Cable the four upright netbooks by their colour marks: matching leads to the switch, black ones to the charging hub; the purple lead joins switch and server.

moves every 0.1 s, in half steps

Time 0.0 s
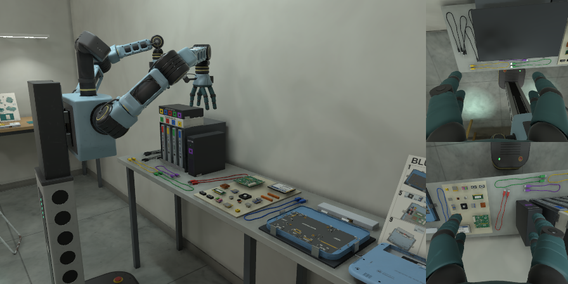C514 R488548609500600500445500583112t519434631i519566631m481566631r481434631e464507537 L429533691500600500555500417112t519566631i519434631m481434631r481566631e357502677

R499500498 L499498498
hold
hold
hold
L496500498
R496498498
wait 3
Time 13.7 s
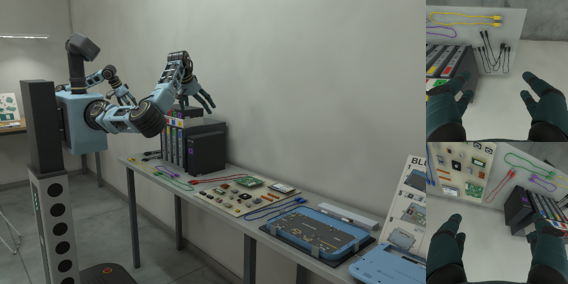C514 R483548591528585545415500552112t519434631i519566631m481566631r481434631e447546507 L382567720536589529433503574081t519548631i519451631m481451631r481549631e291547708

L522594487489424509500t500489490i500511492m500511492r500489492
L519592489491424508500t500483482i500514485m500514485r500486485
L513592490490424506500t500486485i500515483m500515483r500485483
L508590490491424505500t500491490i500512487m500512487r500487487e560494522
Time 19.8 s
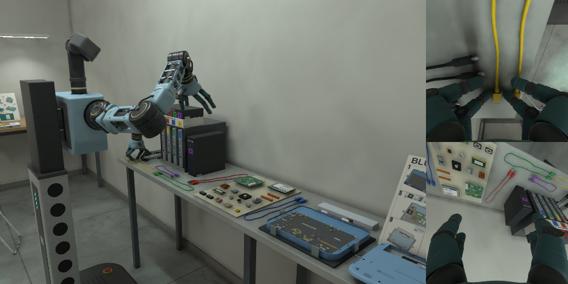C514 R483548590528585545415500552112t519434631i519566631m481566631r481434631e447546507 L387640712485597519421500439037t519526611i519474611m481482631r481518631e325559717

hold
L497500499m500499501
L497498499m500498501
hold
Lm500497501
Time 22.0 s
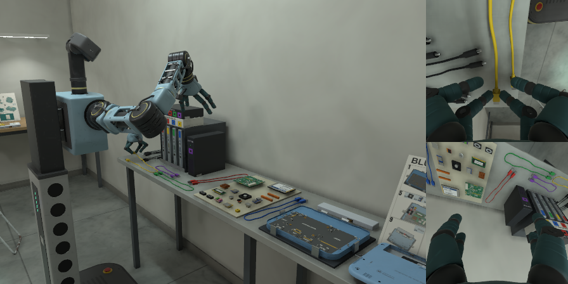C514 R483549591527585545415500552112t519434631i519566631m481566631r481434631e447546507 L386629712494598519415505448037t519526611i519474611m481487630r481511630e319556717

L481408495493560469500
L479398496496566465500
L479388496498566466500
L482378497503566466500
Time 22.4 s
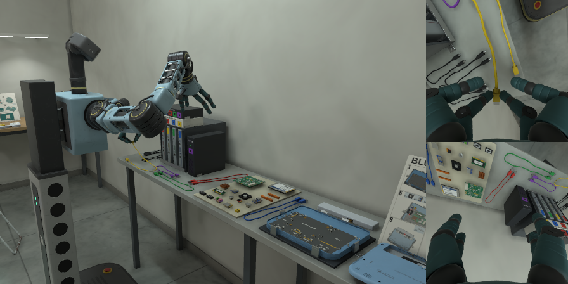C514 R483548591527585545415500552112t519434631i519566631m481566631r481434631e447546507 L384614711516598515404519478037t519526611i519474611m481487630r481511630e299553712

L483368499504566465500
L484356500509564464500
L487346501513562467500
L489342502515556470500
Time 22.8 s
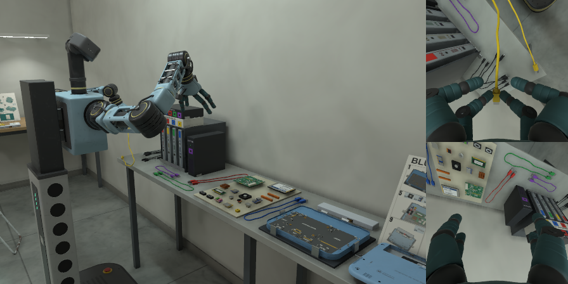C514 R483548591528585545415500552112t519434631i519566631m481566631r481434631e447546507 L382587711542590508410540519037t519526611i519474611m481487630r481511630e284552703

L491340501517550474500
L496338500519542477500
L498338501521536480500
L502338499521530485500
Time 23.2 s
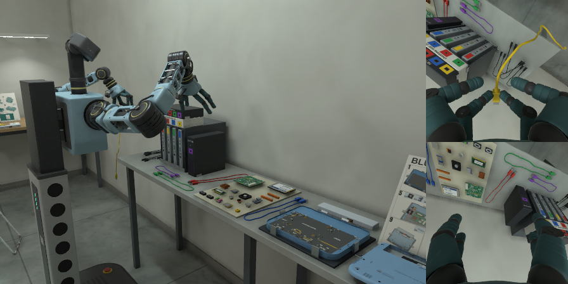C514 R483548591528585545415500552112t519434631i519566631m481566631r481434631e447546507 L381560711555583507424547544037t519526611i519474611m481487630r481511630e283551702

L502338499522526489500
L503336498521522492500e567450537
L505336497520518495500e574434535
L505336497521514499500e579420527
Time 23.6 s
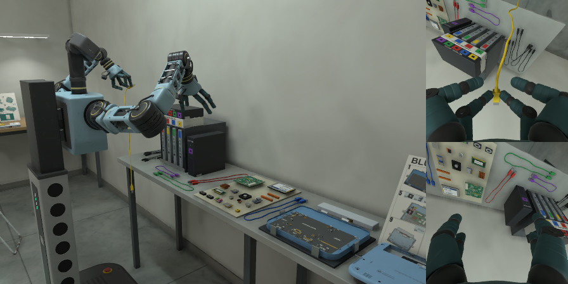C514 R483548591528585545415500552112t519434631i519566631m481566631r481434631e447546507 L382533712559580509432544559037t519526611i519474611m481487630r481511630e293544708

L507336496522512501500
L507336496520510502500
L506336494518508503500
L505338490516508507500e586382472
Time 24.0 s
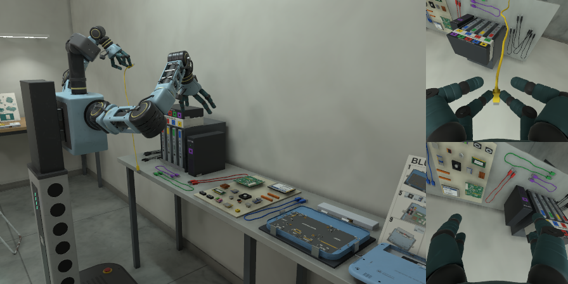C514 R483548591528585545415500552112t519434631i519566631m481566631r481434631e447546507 L383506712559580514436535568037t519526611i519474611m481487630r481511630e307528710

L504344476514506508500e569372447
L502372438515506510500e538380431
L499412398515504510500e512402427
L503472372513504511500e497440448
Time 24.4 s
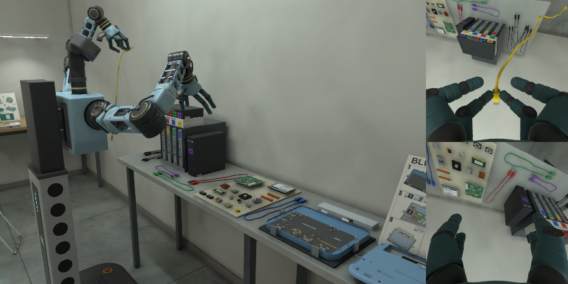C514 R483549591528585545415500552112t519434631i519566631m481566631r481434631e447546507 L384486701554582518437526573037t519526611i519474611m481487630r481511630e316508701

L509530371509502511500e492474475
L520586397507504512500e489506504
L526624426504504514500e489526521
L530644449503504517500e491536528
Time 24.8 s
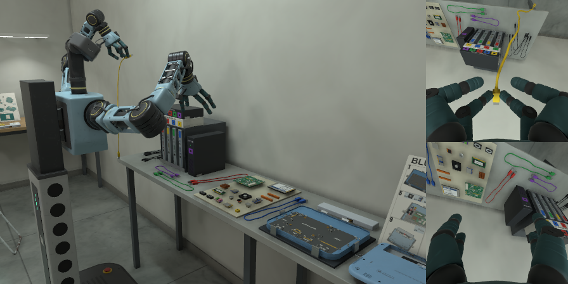C514 R483549591527585545415500552112t519434631i519566631m481566631r481434631e447546507 L387500684549584522436517575037t519526611i519474611m481487630r481511630e314507699

L528652457501504518500e497536530
L526654459501504518500e502532527
L525654457499504517500e510528524
L524654458497504518500e517524520
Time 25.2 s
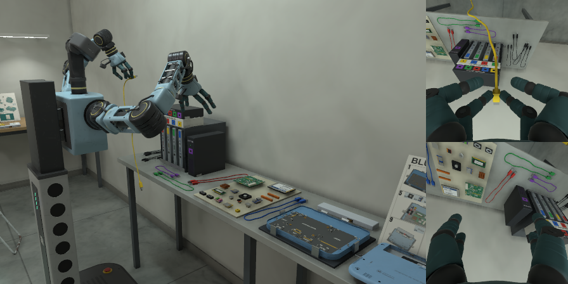C514 R483548591528585545415500552112t519434631i519566631m481566631r481434631e447546507 L392526677541588523436510576037t519526611i519474611m481487630r481511630e314512703

L522654459497504518500e526520520
L519656458496504516500e534518517
L518656456496502516500e543514516
L516656457495502515500e552514513
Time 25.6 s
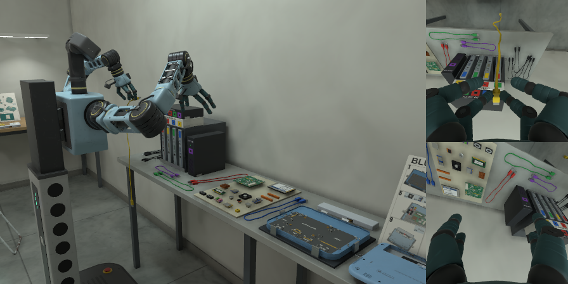C514 R483548591528585545415500552112t519434631i519566631m481566631r481434631e447546507 L396552671532592521437504577037t519526611i519474611m481487630r481511630e319515706

L515656456495502515500e563512511
L515656456495502515500e573512510
L514656457494502513500e582514505
L516654460495502510500
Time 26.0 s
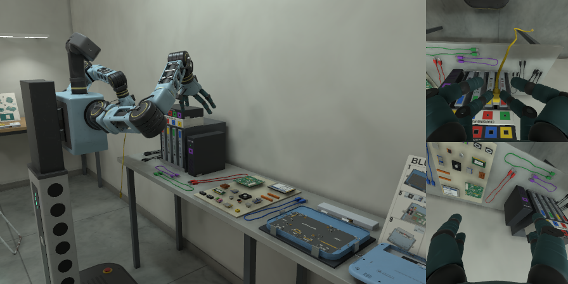C514 R483548591528585545415500552112t519434631i519566631m481566631r481434631e447546507 L399578664524595519437500578037t519526611i519474611m481487630r481511630e331516707

L519654465495502510500
L535650484495502508500
L552644509495500508500e589552500
L568630539
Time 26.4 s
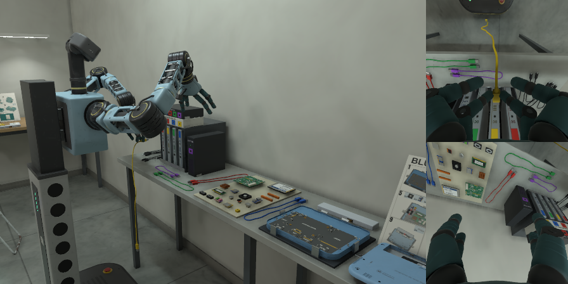C514 R483549590528585545415500552112t519434631i519566631m481566631r481434631e447546507 L406603662519597517437499578037t519526611i519474611m481487630r481511630e347522707

L577614559
L578592565
L573572564
L563552555
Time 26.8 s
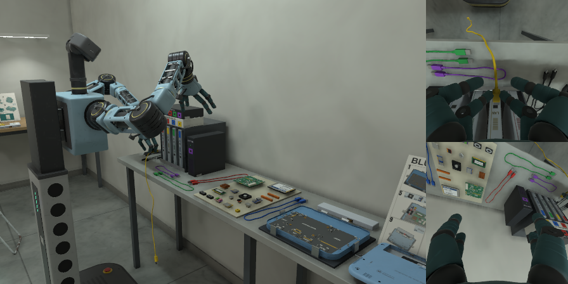C514 R483548591528585545415500552112t519434631i519566631m481566631r481434631e447546507 L418618672518597516437499578037t519526611i519474611m481487630r481511630e355532708

L554538547e523522496
L536522532e515516498
Le511506496
hold
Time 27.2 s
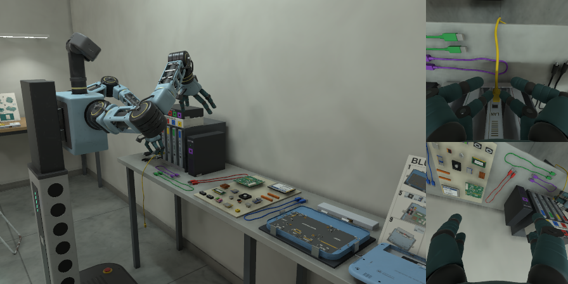C514 R483549591528585545415500552112t519434631i519566631m481566631r481434631e447546507 L424622677518597516437499578037t519526611i519474611m481487630r481511630e358535708

L501500502500500500500
hold
hold
L497500499
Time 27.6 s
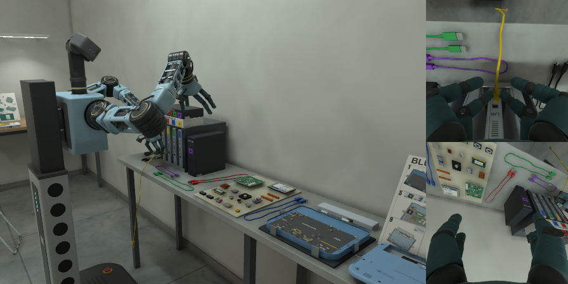C514 R483549590528585545415500552112t519434631i519566631m481566631r481434631e447546507 L425622677518597516437499578037t519526611i519474611m481487630r481511630e358535707

hold
hold
hold
hold
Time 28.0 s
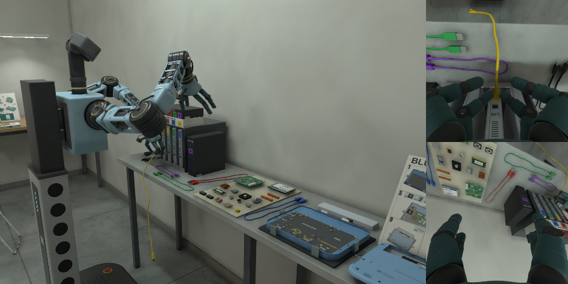C514 R483548590528585545415500552112t519434631i519566631m481566631r481434631e447546507 L425622677518597516437499578037t519526611i519474611m481487630r481511630e358535707

hold
hold
hold
hold
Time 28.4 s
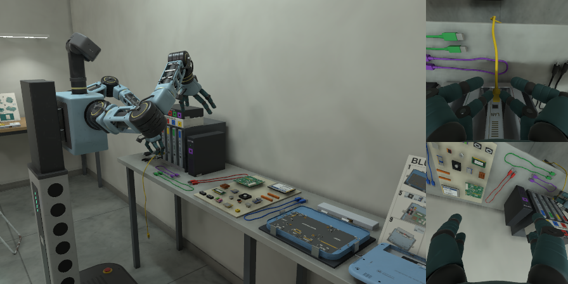C514 R483549590528585545415500552112t519434631i519566631m481566631r481434631e447546507 L425622677518597516437499578037t519526611i519474611m481487630r481511630e358535707

hold
L505498504498502501500
L511498507
L515500510498502501500
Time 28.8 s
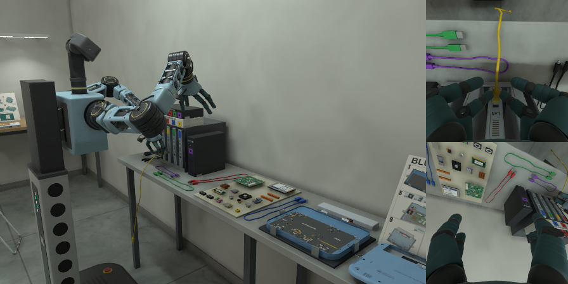C514 R483548590528585545415500552112t519434631i519566631m481566631r481434631e447546507 L426622678518597515438499578037t519526611i519474611m481487630r481511630e358535707

L513500511
L513500511
L512498512
L512498512
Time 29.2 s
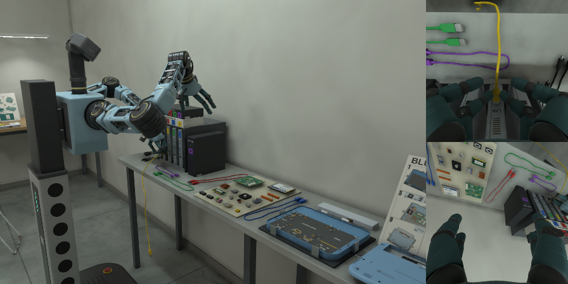C514 R483549591528585545415500552112t519434631i519566631m481566631r481434631e447546507 L428622679517597515438499579037t519526611i519474611m481487630r481511630e359536707

L512498512500500500500
L511500510
L507500508
hold
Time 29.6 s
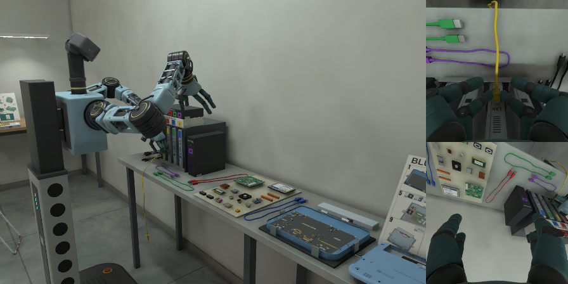C514 R483548590528585545415500552112t519434631i519566631m481566631r481434631e447546507 L430622680517597515438499579037t519526611i519474611m481487630r481511630e360537707

hold
hold
hold
Lm500496499r500503499
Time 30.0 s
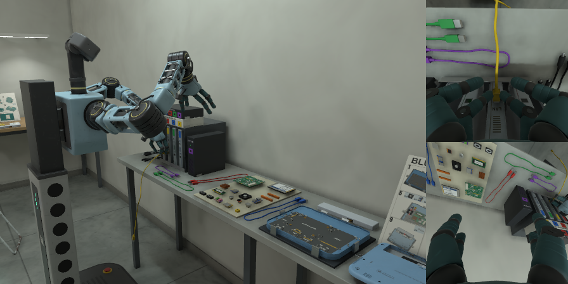C514 R483548590528585545415500552112t519434631i519566631m481566631r481434631e447546507 L430622680517597515438499579037t519526611i519474611m481487630r481511630e360537707

Lm500490499r500511499
Lm500488499r500510498
Lm500492500r500509500
Lm500501501r500500501
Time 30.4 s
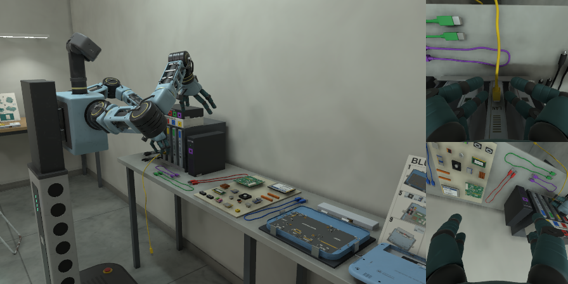C514 R484549591527585545415500552112t519434631i519566631m481566631r481434631e447546507 L430622681517597515438499579037t519526611i519474611m481476629r481522629e360537707

Lm500506502r500497502
Lr500495502
Lm500504501
hold
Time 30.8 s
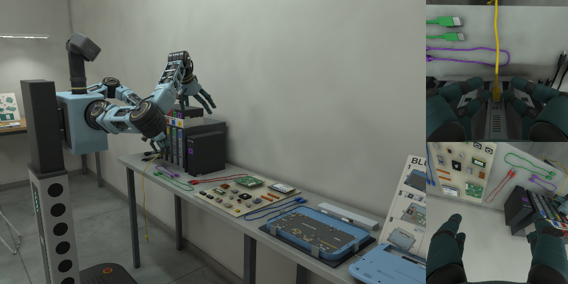C514 R483549591528585545415500552112t519434631i519566631m481566631r481434631e447546507 L430622681517597515438499579037t519526611i519474611m481482631r481517631e360537707

hold
hold
hold
L491500496
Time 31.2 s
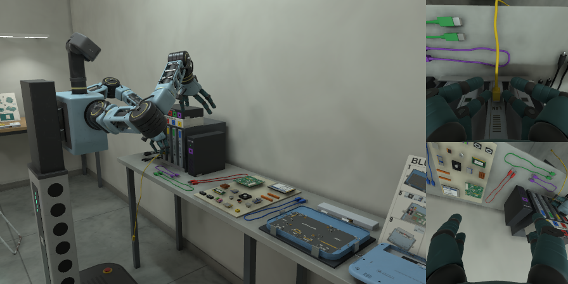C514 R483548590528585545415500552112t519434631i519566631m481566631r481434631e447546507 L430622681517597515438499579037t519526611i519474611m481483631r481517631e360537707

L485502490499500498500
L480504486
L480504486
L484502489499502498500
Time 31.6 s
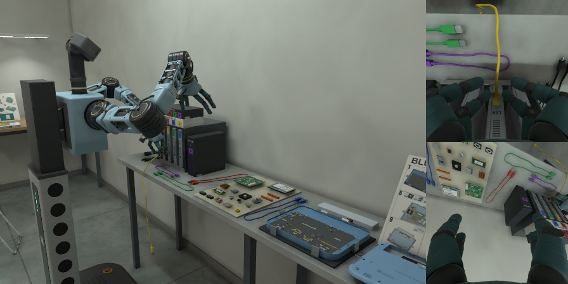C514 R483548590527585545415500552112t519434631i519566631m481566631r481434631e447546507 L428623678518597515438500579037t519526611i519474611m481483631r481517631e359536707

hold
L496500498
hold
hold
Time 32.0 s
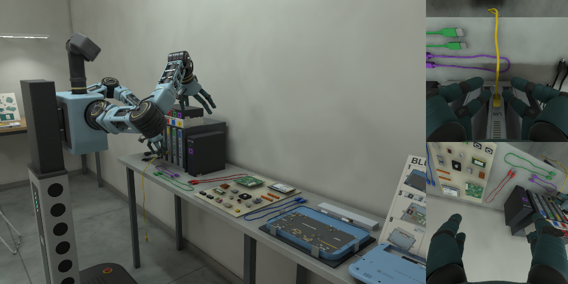C514 R483549590527585545415500552112t519434631i519566631m481566631r481434631e447546507 L427623678519597514439500579037t519526611i519474611m481483631r481517631e358537708

Lm500516496r500485496
Lm500520491r500480491
Lm500520490r500480490
Lm500519489r500481489
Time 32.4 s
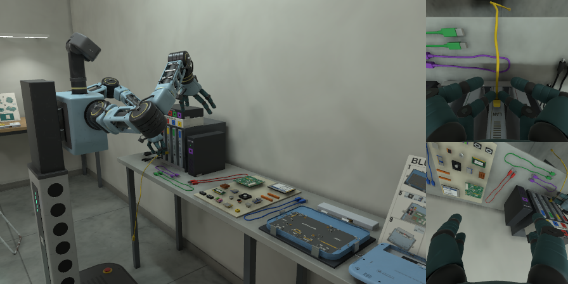C514 R483549591527585545415500552112t519434631i519566631m481566631r481434631e447546507 L427623678519597514439500579037t519526611i519474611m481491629r481509629e358537708

Lr500481489
hold
hold
hold
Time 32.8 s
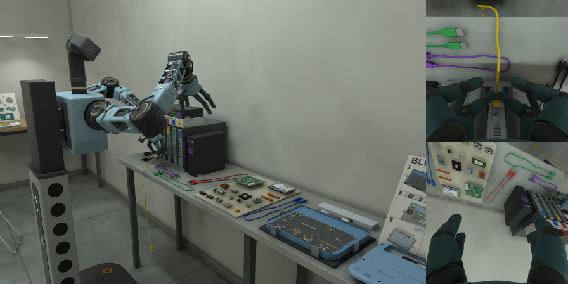C514 R483549591528585545415500552112t519434631i519566631m481566631r481434631e447546507 L427623678518597514439500579037t519526611i519474611m481491629r481509629e358537708

hold
hold
L502500503
L507502508
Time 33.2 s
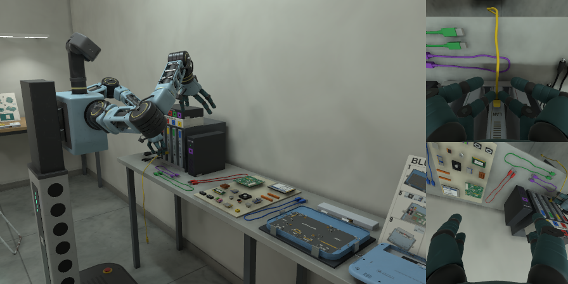C514 R483548590528585545415500552112t519434631i519566631m481566631r481434631e447546507 L427623678518597514439500579037t519526611i519474611m481491629r481509629e359537708

L512502512
L516502516
L519502516
L520504518
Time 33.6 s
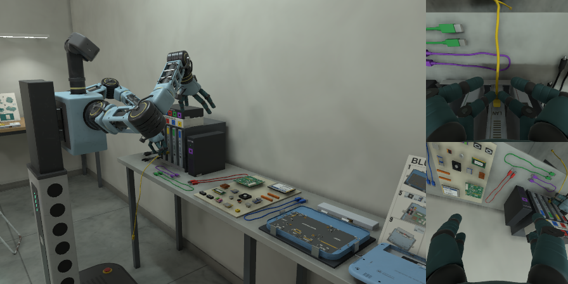C514 R483548590528585545415500552112t519434631i519566631m481566631r481434631e447546507 L429623679518597514439500579037t519526611i519474611m481491628r481509628e359538707

L519504516
L519502516
hold
L516502516
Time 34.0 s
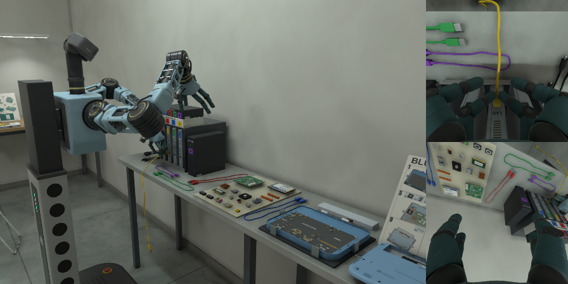C514 R482548590528585545415500552112t519434631i519566631m481566631r481434631e447546507 L429623679518597514439500579037t519526611i519474611m481492628r481509628e360538707

L508500509
L498496501e497490499
L497496499
L498496501
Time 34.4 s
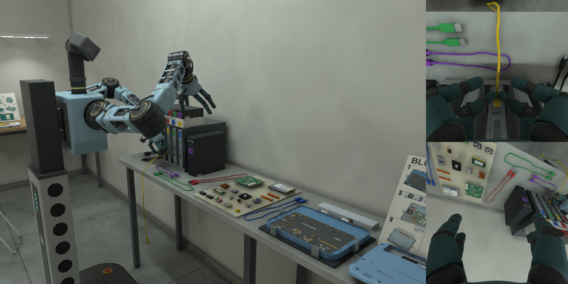C514 R483549591527585545415500552112t519434631i519566631m481566631r481434631e447546507 L429623679518597514439500579037t519526611i519474611m481492628r481509628e359537707

hold
hold
hold
hold
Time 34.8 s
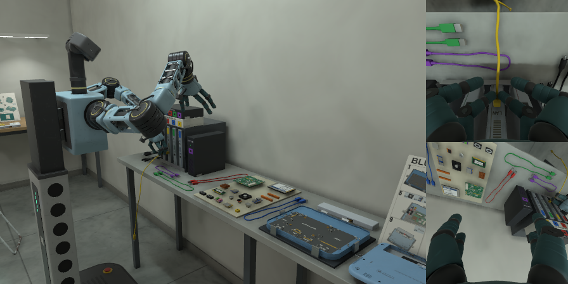C514 R483548590528585545415500552112t519434631i519566631m481566631r481434631e447546507 L429623679518597514439500579037t519526611i519474611m481492628r481509628e359537707

Lm500514492r500485492
Lm500490499r500510499
Lm500491498r500509498
Lm500491498r500509498
